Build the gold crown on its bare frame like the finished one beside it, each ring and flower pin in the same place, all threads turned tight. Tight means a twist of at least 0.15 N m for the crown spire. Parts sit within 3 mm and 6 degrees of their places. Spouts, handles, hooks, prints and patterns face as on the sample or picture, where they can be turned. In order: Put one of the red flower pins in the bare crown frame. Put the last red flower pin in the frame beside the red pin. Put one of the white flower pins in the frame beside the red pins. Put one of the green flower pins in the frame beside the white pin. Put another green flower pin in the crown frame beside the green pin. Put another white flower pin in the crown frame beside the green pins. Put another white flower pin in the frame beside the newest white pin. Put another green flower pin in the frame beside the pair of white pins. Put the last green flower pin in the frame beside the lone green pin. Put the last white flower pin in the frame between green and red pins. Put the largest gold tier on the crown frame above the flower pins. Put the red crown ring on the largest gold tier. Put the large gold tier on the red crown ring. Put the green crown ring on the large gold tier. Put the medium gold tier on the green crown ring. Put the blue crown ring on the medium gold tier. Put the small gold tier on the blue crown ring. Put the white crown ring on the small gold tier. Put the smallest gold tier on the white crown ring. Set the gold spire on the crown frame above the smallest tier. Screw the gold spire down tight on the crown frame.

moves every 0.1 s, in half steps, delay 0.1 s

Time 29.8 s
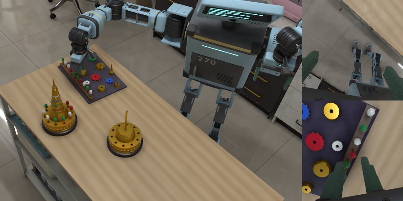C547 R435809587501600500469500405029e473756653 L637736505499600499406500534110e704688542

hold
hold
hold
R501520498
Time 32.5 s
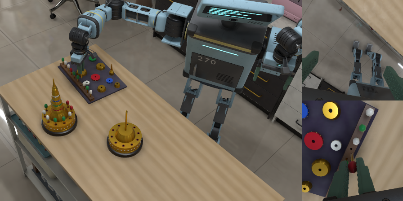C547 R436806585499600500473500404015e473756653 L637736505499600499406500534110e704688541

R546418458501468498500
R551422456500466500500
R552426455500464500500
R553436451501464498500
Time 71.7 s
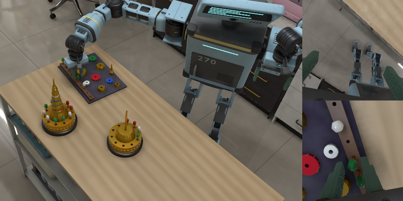C547 R429827594500600500414500448029e473753654 L637736505499600499406500534110e704687542

hold
R500500500500500500471
hold
hold
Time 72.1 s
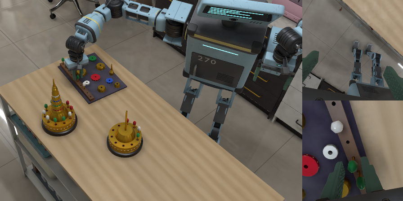C547 R429827594500600500414500448027e473753654 L637736505499600499406500534110e704687542

hold
hold
hold
R500480500
R501456498
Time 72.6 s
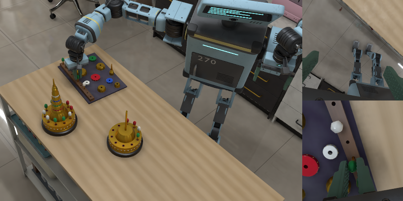C547 R429827594500600500414500448015e473753654 L637736505499600499406500534110e704687542

R505428491
R511410478
R523420451
R537442423
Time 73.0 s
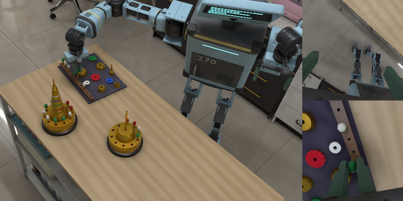C547 R430813592500600500414500448015e474752655 L637736505499600499406500534110e704687542

R544464406
R545478402
R546484400
R548484401
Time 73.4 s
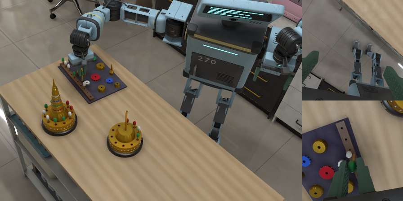C547 R439804573500600500414500448015e469753643 L637736505499600499406500534110e704687542

R549484400e486496422
R546484400
R546482400
R549486400
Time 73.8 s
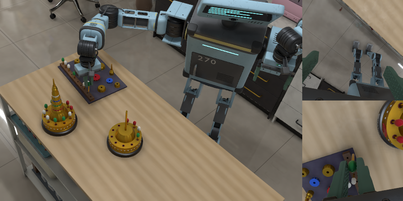C547 R450800551500600500414500448015e467753626 L637736505499600499406500534110e704687542

R548484401
R547484403
R546484400
R546484400
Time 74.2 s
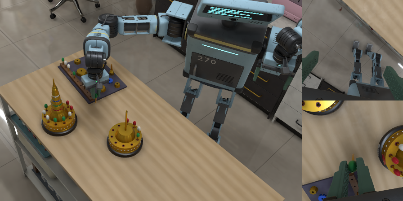C547 R460797530500600500414500448015e468752605 L637736505499600499406500534110e704687542

R548484401
R549484403
R555484405
R563484412e552480412
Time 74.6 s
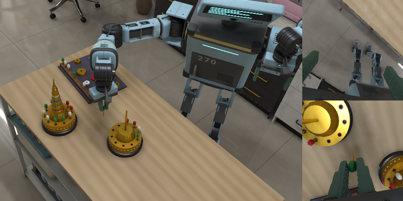C547 R471793508500600500414501449015e476751583 L637736505499600499406500534110e704687542

R575488425
R588494438
R591514462
R589538482
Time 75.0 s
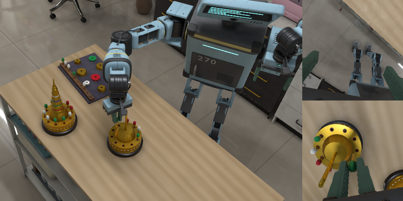C547 R488791491500600500414500448015e487748567 L637736505499600499406500534110e704687542

R563570494
R535590496
R514580499
R503552500
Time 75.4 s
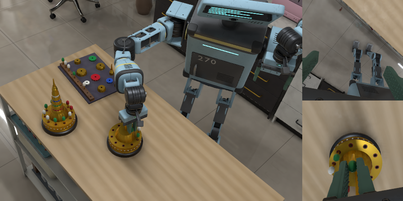C547 R502805488500600500414500448015e489755564 L637736505499600499406500534110e704687542

R499524502
R499508502
hold
hold
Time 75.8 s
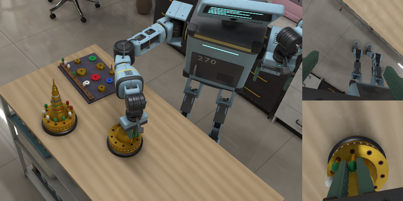C547 R502812488500600500414500448015e489758564 L637736505499600499406500534110e704687542

R501510498
R504518498
R504522498
R500520500
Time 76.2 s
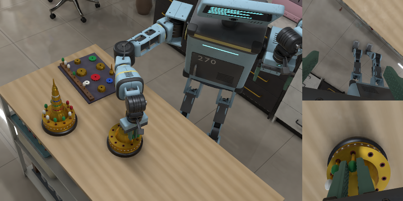C547 R503814488500600500414500448015e489759564 L637736505499600499406500534110e704687542

R499520502
R499520502
R500518500
R500514500
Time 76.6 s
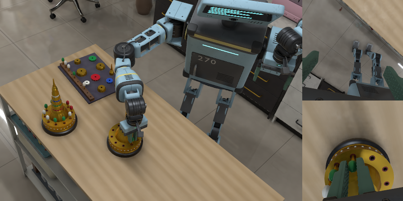C547 R503819488500600500414500448015e490761564 L637736505499600499406500534110e704687542

R500508500
hold
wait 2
R500502500500500500511
hold
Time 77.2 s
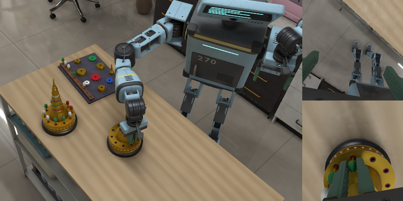C547 R503820488500600500414500448015e490762564 L637736505499600499406500534110e704687542

hold
hold
hold
hold
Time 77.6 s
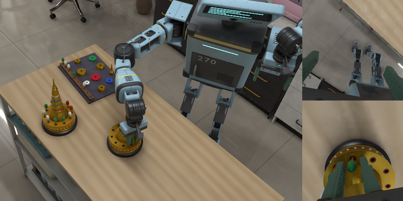C547 R503820488500600500414500448026e490762564 L637736505499600499406500534110e704687542

R500482500
R500460500
R500428500
R496408502
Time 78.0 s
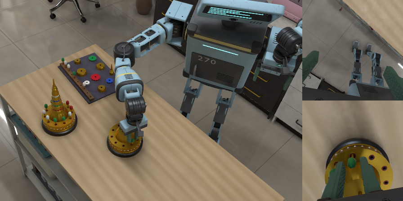C547 R503816488500600500414500448026e489760564 L637736505499600499406500534110e704687542

R487396502500502500500
R473400503502504501503
R447420507502504501500
R423450513500506500500
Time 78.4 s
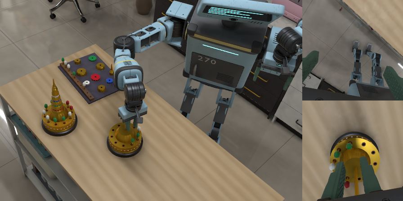C547 R500795489500600500413500450026e489750564 L637736505499600499406500534110e704687542

R410482528500508500500
R411506548500508500500
R424522567500510500500
R437524580500510500500
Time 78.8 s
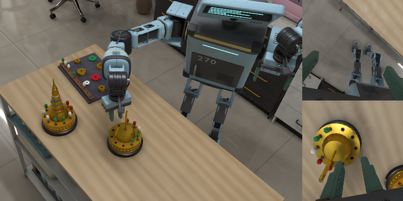C547 R482789495500600500411500454029e484748570 L637736505499600500406500534110e704687542

R446526588500508500500
R453530591500508500500e456510594
R458532595501510498500
R459530594501510498500
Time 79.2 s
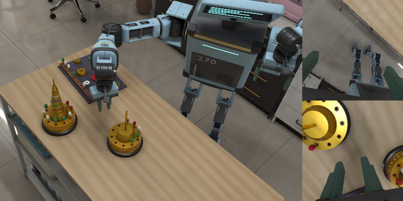C547 R469795513499600500408499461029e473751589 L637736505499600499406500534110e704687542

R459532594500508500500
R459530594500508500500
R459530594501508498500
R459530594501508498500
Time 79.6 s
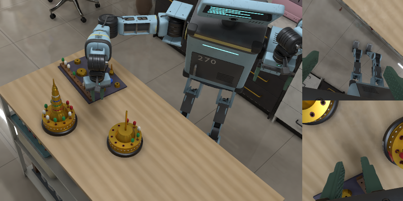C547 R460802534500600500406499467029e467754611 L637736505499600500406500534110e704687542

R459530594500508500500
R458530595500508500500
R457530593500508500500
R457532593500510500500
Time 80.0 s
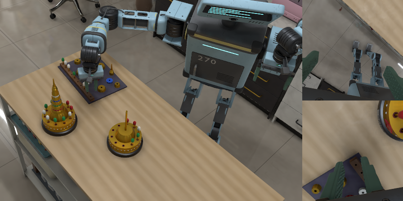C547 R450808555500600500404500473029e467755630 L637736505499600499406500534110e704687542

R459532594501510498500
R463528589503508500500
R470520569500506500500
R481514544
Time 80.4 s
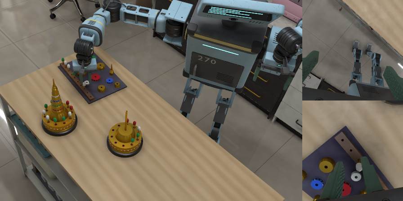C547 R441815575500600500402500480029e470753646 L637736505499600499406500534110e704687542

R489508522500502500500
hold
hold
hold
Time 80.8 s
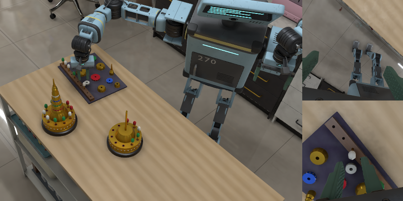C547 R438817582500600500402500481029e472753650 L637736505499600499406500534110e704687542

hold
hold
R501500498
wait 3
R501512498
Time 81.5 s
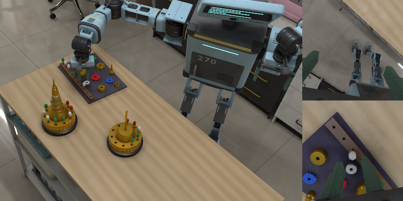C547 R439817581500600500402500481029e472753650 L637736505499600499406500534110e704687542

R501526498
R500538500
R500544500
R500536500
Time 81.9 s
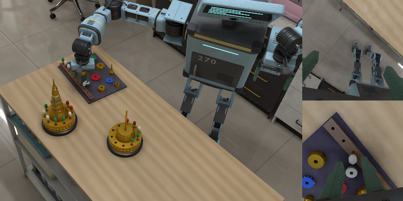C547 R439822581500600500402500481029e471753649 L637736505499600499406500534110e704687542

R500522500
R500512500
R500504500
hold
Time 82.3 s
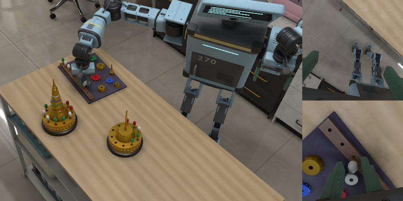C547 R439827581500600500402500481029e471754648 L637736505499600499406500534110e704687542

R500498500500500500471
hold
R500500500
hold
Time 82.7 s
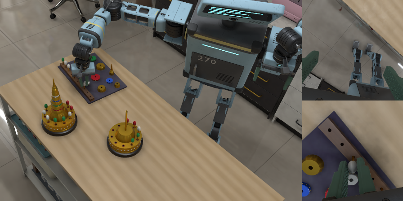C547 R439827581500600500402500481015e471754648 L637736505499600499406500534110e704687542

hold
hold
R500482500
R501460498
R506434487
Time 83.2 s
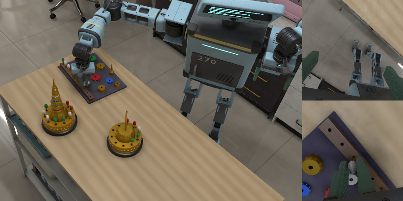C547 R439826581500600500402500481015e471754648 L637736505499600499406500534110e704687542

R513422469
R527436441502502501500
R536462418502504501500
R541476403501506498500
